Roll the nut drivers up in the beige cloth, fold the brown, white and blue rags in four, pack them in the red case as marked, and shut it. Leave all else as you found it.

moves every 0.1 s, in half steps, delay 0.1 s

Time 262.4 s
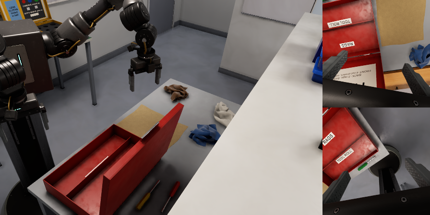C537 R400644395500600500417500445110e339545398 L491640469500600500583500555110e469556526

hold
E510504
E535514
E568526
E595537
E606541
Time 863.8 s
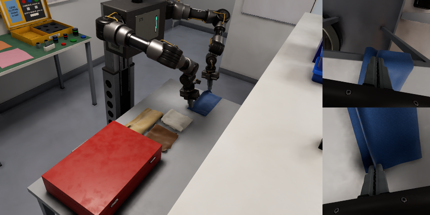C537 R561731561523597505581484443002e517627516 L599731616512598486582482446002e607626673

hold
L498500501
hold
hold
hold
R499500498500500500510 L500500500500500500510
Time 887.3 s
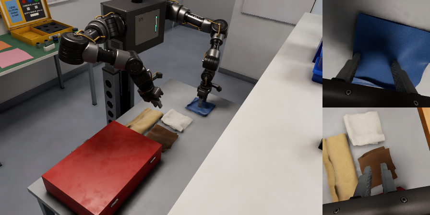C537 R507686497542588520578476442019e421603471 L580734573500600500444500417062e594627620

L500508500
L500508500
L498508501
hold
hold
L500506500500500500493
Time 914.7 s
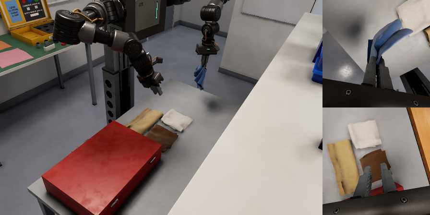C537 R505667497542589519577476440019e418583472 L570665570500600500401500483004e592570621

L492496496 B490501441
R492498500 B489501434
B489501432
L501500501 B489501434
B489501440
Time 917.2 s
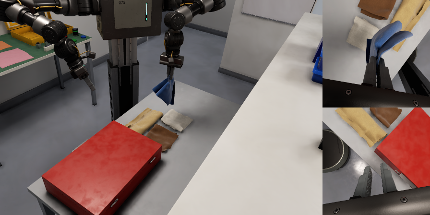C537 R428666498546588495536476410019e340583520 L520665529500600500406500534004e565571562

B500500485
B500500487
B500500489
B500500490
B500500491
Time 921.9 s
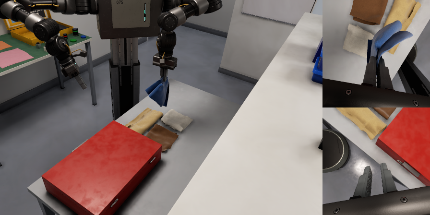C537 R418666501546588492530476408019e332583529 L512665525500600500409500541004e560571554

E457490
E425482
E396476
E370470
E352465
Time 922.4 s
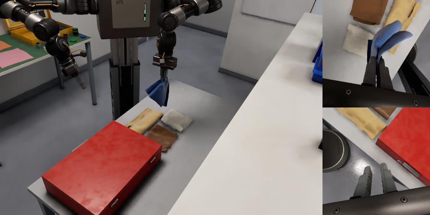C537 R418666501546588492530476408019e332583529 L512665525500600500409500541004e560571554

E343463
E344463
E353466
E369470
E395476
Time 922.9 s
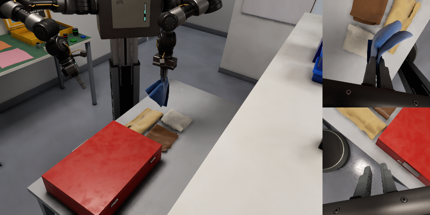C537 R418666501546588492530476408019e332583529 L512665525500600500409500541004e560571554

E427483
E459490
hold
hold
hold
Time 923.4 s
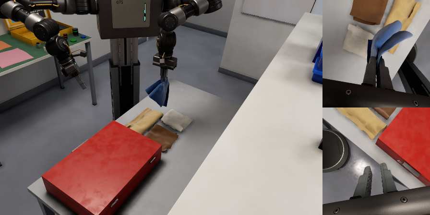C537 R418666501546588492530476408019e332583529 L512665525500600500409500541004e560571554

hold
hold
hold
B498500498
B488500486
B474501468
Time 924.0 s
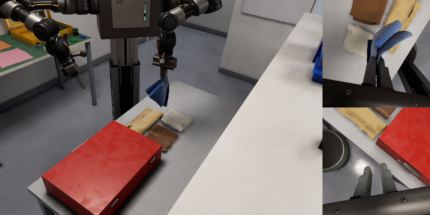C537 R417667501546589492529476407019e332583530 L511665525500600500409500542004e559571554

R493496510 L493494508 B462502452
L488490515 B456502447
B458502451
B468501462
B483500481
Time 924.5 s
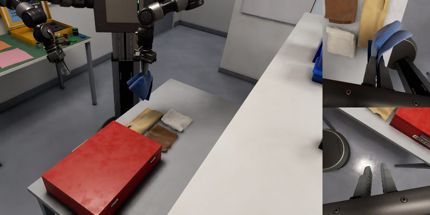C537 R388666533544588483512475404019e312583570 L485663539501600499418501557004e540570557

B495500492
R510508479 L512512481 B501500486
L501504492 B501500470
R491498507 B500500456
B500500446
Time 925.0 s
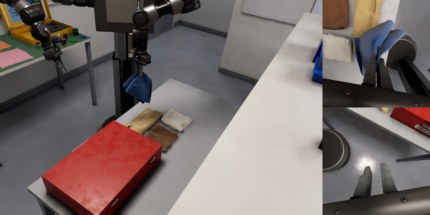C537 R381667536542589481505477403019e305583585 L478666535499600501423499563004e532571554

R494496510 B500500436
R500500500 L500502498 B500500430
B500500427
B500500428
B500500428
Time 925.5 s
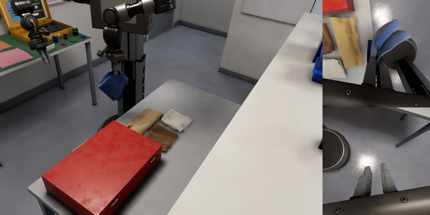C537 R352667559536589471480476405019e292583622 L446665533500600500441500581004e505571537

B500500431
B500500440
B500500451
L507500495 B500500461
R507500495 B500500474
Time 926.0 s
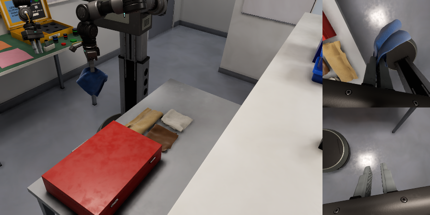C537 R331666585528588463459476412019e288583661 L417665538500600500461500592004e474571527

B500500488
R503500496 L503500501
hold
hold
R500498500
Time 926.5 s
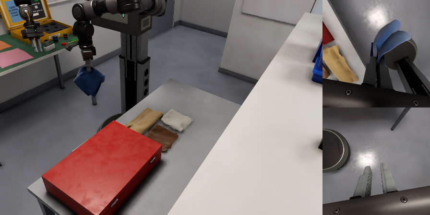C537 R330667588527588462456476413019e289583668 L414665539500600500464500593004e468571526

hold
hold
hold
hold
hold
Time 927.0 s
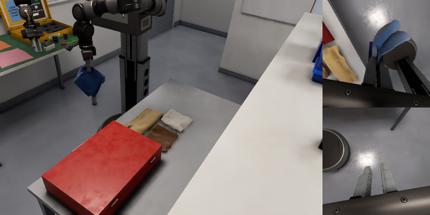C537 R330666588527588462456476413019e289583668 L414665539500600500464500593004e468571526

B501500500
B506500500
B514500500
B523500500
B532500499
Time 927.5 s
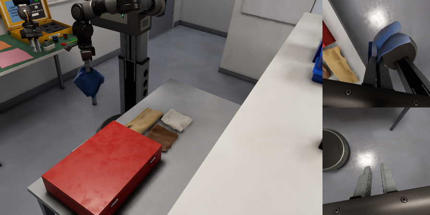C537 R329666586527588462456476413019e287583665 L413664537500600500464500593004e467571524

B540500499
B547500499
B554500500
B559500500
B563500499
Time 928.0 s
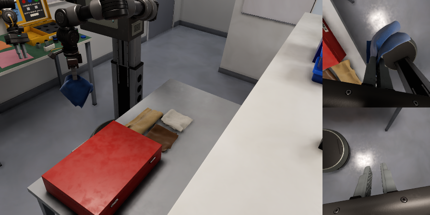C537 R317666562527588462456476413019e277583645 L401664513500600500464500593004e456571503

B566500499
B568500499
B569500499
B568500499
B565500500
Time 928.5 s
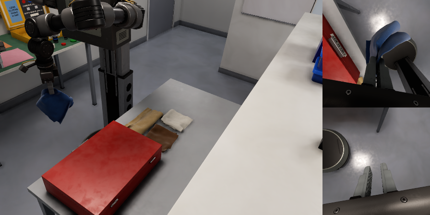C537 R299666529527588462456476413019e261583613 L383665480500600500464500593004e440571470

B562500500
B559500499
B554500499
B547500500
B540500500
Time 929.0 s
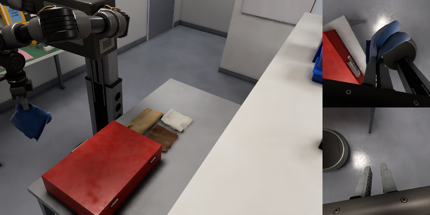C537 R285667500527589462456476414019e245583584 L368665451500600500464500593004e424571441

B532500500
B524500500
B514500500
hold
B501500504
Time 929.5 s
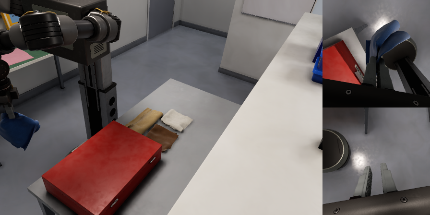C537 R278667488527589462456477413019e238583569 L362665438500600500465500593004e417571426

B501500512
B502500522
L502502495 B503500531
R503502492 B504500539
B505500546
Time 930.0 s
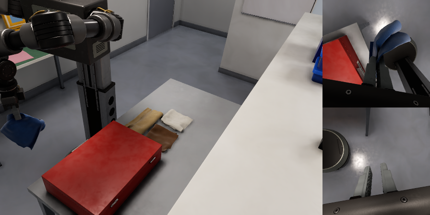C537 R283666479530588464462476411019e237583559 L371665436500600500458500591004e424571427

B506500553
L503498503 B506500559
R502498499 B507500566
L504500499 B508501571
B508501574
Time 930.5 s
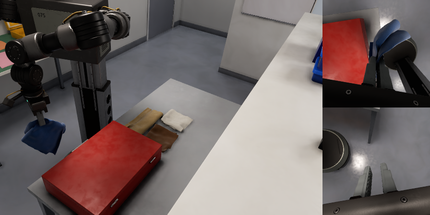C537 R303666452537588471483476404019e240583522 L397664430500600500439500579004e450571432

B508501576
B508501579
L500498502500498500500 B509501581
B509501582
B509501579
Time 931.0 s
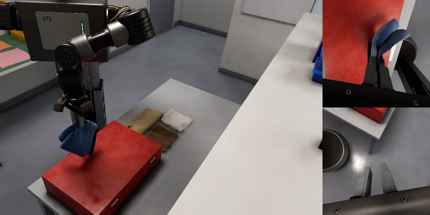C537 R333666426543588483510476403019e256583472 L431665430500600500419500559004e484571449

B508501578
B508501576
B508501572
B507501566
B506501560
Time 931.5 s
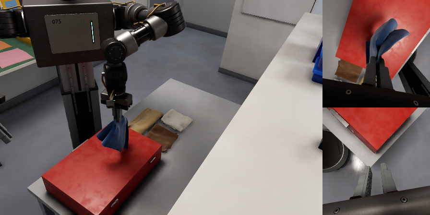C537 R373666409546589496537476410019e286583429 L465665441500600500406500533004e510571474

B506501555
B505501548
R497500501 B504500542
B504500534
L497498501 B503500525
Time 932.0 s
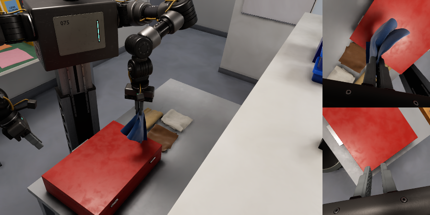C537 R404666404546589506556476420019e312583407 L487665455500600500401500512004e523571495

R497500500 B502500516
R496500499 L497500498 B500500507
hold
hold
R499498502
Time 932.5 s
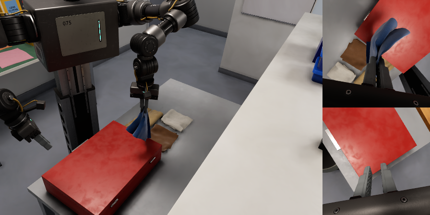C537 R410666404546588508559476423019e320583402 L491665458500600500400500508004e526571501

hold
hold
hold
hold
hold
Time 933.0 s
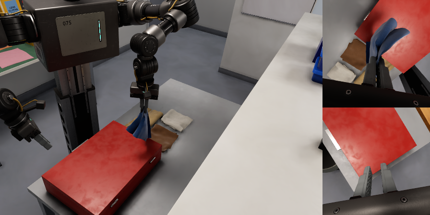C537 R410666404546588508559476423019e319583402 L491665458500600500400500508004e526571501

hold
hold
hold
hold
hold
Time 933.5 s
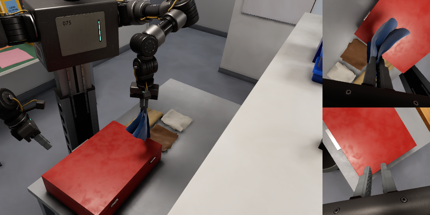C537 R410666404546588508559476423019e319583402 L491665458500600500400500508004e526571501

hold
hold
hold
hold
hold
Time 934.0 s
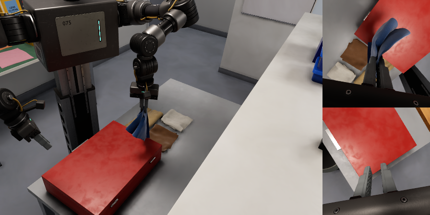C537 R410666404546588508559476423019e319583402 L491665458500600500400500508004e526571501

hold
hold
hold
hold
hold
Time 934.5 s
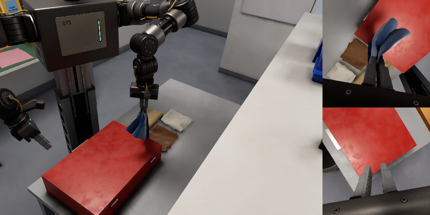C537 R410666404546588508559476423019e319583402 L491665458500600500400500508004e526571501

hold
hold
hold
hold
hold
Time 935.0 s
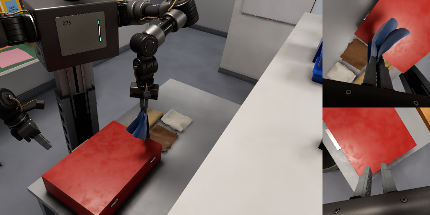C537 R410666404546588508559476423019e319583402 L491665458500600500400500508004e526571501

hold
R497504508494494491500 L505500506500488500500
R493508515491488483500 L510500513500476500500
R489512521489486479500 L511500519500470500500
R488514526489486479500 L511498521500470500500
R488518529488484476500 L516500525500470500500
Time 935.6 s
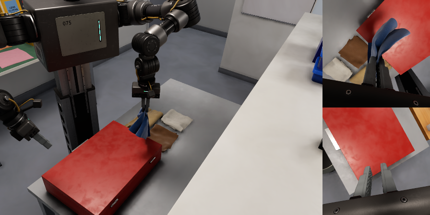C537 R409668406554584507561467428019e313588405 L492665460500600500400500495004e528571503

R488522531488484476500 L521500526500468500500
R487526533490486477500 L521500529500468500500
R486526537489486479500e454542533 L521498529500470500500e512502517
R486528537487486477500 L521500529500470500500
R485530539487484477500 L522500530500470500500
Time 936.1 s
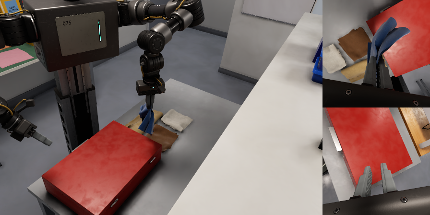C537 R406674414568573507561448441019e301597412 L497665466500600500405500468004e533572509

R487530540490484477500 L523500533500470500500
R490530540490484477500 L524498534500470500500
R491532538488486476500 L526500532502470501500
R492534540487486477500e494530508 L526500532503468500500e515490529
R494534538489486479500e500534503 L522500530501470498500e509476527
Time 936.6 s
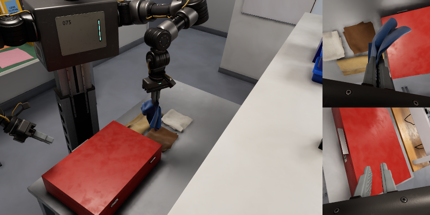C537 R403681424580559510556430455019e295604417 L503665474500600500417500444004e540573517

R495534536490484477500 L522498530500470500500e511480531
R497532533488484476500 L521498529500470500500
R503534532487486477500 L521500529500468500500
R510536530489490479500e522552494 L522502527500468500500
R512538530489494479500 L522500527500468500500
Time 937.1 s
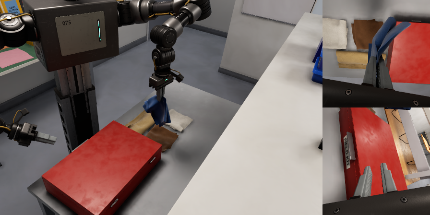C537 R402690433589543516546416470019e298612416 L508664482500600500435500424004e543570525

R511542531487498480500 L519498527500468500500
R513546533487498480500 L521498529501468498500
R514548534490498480500 L521500529501468498500
R518550536490498480500 L521502529500466500500
R517548533489498481500 L521502526500466500500
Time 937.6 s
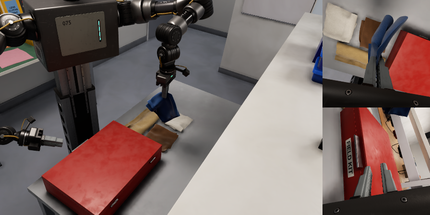C537 R405700440594530516533408480019e306629416 L513664488500600500456500410004e547571533

R517546533487498480500 L521500526500466500500
R514540528487498480500 L517498523500468500500e508496529
R512536527489496481500 L515498519500468500500
R510528520489496481500 L512500514500468500500
R508520516489498481500 L510500510500470500500
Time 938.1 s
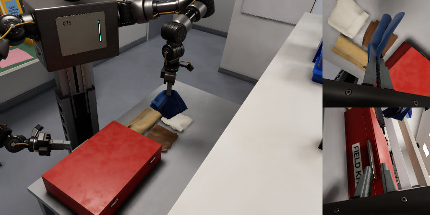C537 R409712449598513516515401491019e315647420 L519665495500600500487500401004e550572541

R504510508493500487500 L505500506502480501500
hold
R500500500 L500500500500498500500
hold
hold
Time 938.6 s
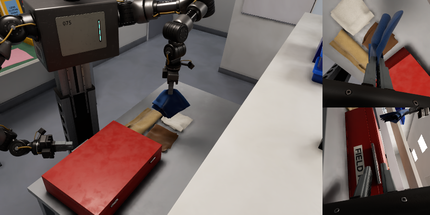C537 R410715451598505517506400497019e318654424 L520665496500600501502501400004e550572543

hold
hold
R501500498
L502498501
hold
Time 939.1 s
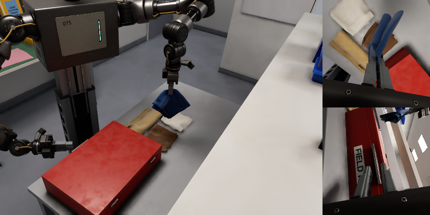C537 R410715451598505517506400496019e318654424 L520665496500600500502500400004e550572543

R502500501
hold
hold
hold
hold
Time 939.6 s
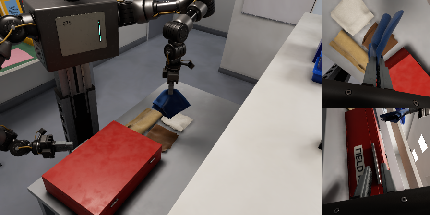C537 R411715451598505517506400496019e318654424 L520665496500600500502500400004e551572543

hold
hold
R504500501
R509500502
R513500503
R513500503
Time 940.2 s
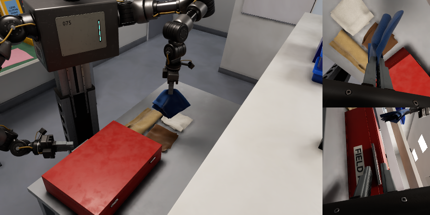C537 R411715451598505517506400496019e318654424 L520665496500600500502500400004e551572543

R513500503
R512500501 L499500502
R512500501e515502494
R512500501e515502494
R512502504
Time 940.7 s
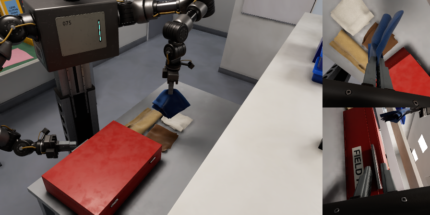C537 R415715451598505517506400496019e321655424 L520665496500600500502500400004e551572543

R512502504
R512500504 L500500500
R512500501
R512500501500498500500
R512500501
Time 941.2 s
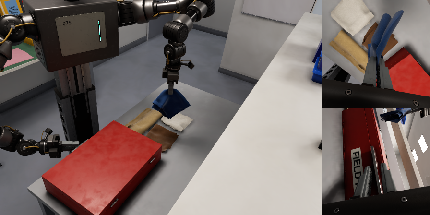C537 R418715452598505517506400496019e323656423 L520665496500600500502500400004e551572543

R512500501
hold
hold
hold
hold
R499498502502502501495
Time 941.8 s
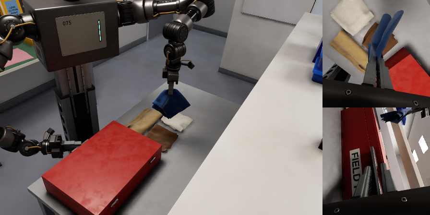C537 R420715452598505518506400496019e324657423 L520665496500600500502500400004e551572543

R499496502502502504500
R499490502
R500486500502500504500
R501480498504500505500
R501474498505500506500
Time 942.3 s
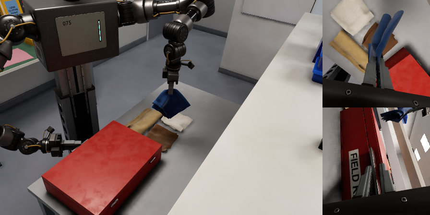C537 R420714453598507517508400495015e323655422 L520665496500600500502500400004e551572543

R502466497506500509500
R502462497507500510500
R505456496507500510500
R506452495509500512500
R509448494507500513500
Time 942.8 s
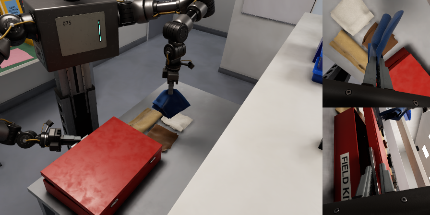C537 R420706452597515517517402489015e320647417 L520665496500600500502500400004e551572543

R510446493509500514500
R513446493509500514500e494450475
R514446491511500516500
R517448491511500516500
R519448489509500514500
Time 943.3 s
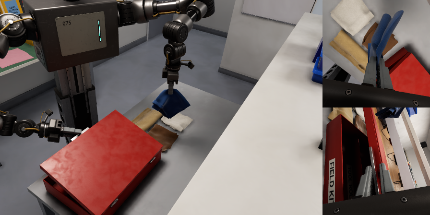C537 R423693450595526519530406482015e317634411 L520665496500600500502500400004e551572543

R519448489509500514500
R520450487511500516500
R523452487511500516500
R524452485509500514500
R525454484509500514500
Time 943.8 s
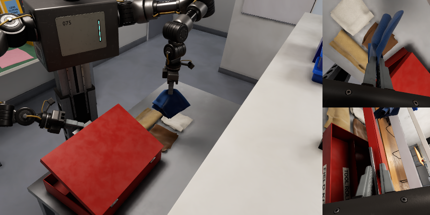C537 R427682448591536521541413474015e317623407 L520665496500600500502500400004e551572543

R528452483511500516500e525448474
R529454482511500516500e531446473
R529456482509500514500
R530458480509500514500
R530460480511500516500
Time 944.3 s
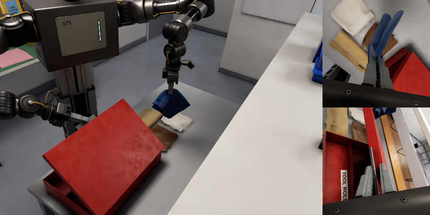C537 R434669443585547525553422466014e323611401 L520665496500600500502500400004e551572543

R530462480511500516500
R532464482509500514500
R529470482507500513500
R525476487506500509500
R516486489504500505500
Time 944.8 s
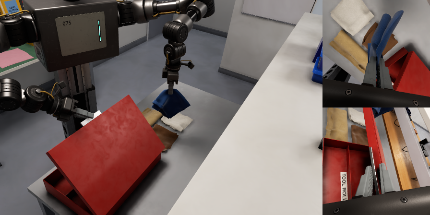C537 R441660439578555529563433460014e332599397 L520665496500600500502500400004e551572543

hold
R501500498
hold
hold
hold
R509492494502500504500
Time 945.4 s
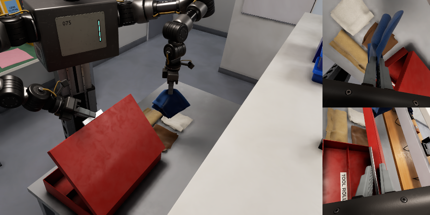C537 R443658438577557530564435459014e334597396 L520665496500600500502500400004e551572543

R517484491505500506500
R527476485506500509500
R532474482509500512500e540458493
R537470478509500514500e548454494
R538470476509500514500e546458495
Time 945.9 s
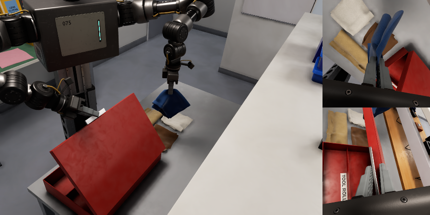C537 R446655436574559532567440457014e340591395 L520665496500600500502500400004e551572543

R541472476509500514500
R542472474509500514500
R541474476509500517500
R542476474509500517500
R542478474511500516500
